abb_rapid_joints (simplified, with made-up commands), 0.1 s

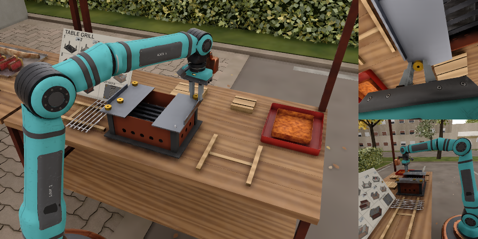R joints 8 9 88 0 83 -16, 747 -93 150, 0 0 -100, -14 99 0, 25. Base. Camera -106 -711 796, 62 52 -59, 64 -77 0
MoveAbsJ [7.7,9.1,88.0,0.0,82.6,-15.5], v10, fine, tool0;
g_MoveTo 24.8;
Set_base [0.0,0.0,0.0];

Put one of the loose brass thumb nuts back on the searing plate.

MoveAbsJ [7.7,9.2,88.2,-0.1,82.4,23.0], v10, fine, tool0;
g_MoveTo 0.0;
Set_base [-0.1,0.0,0.0];
